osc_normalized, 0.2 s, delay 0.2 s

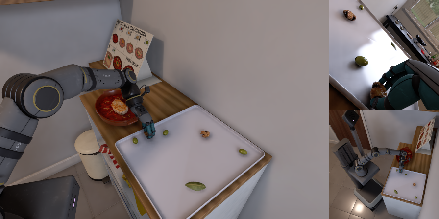R 428 303 22, 3 -9 -100, 36 -93 9, 25, tips 12 20 105, 18 60 105, 4 56 106. Base. Camera 395 -193 524, 15 77 -62, 98 -20 -1

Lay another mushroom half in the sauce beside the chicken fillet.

[0.000, 0.000, 0.000, 0.000, 0.000, 0.000, 0.39, 0.000, 0.000, 0.000, 0.000, 0.000, 0.000, 0.000, 0.000, 0.000, 0.000, 0.000, 0.000]
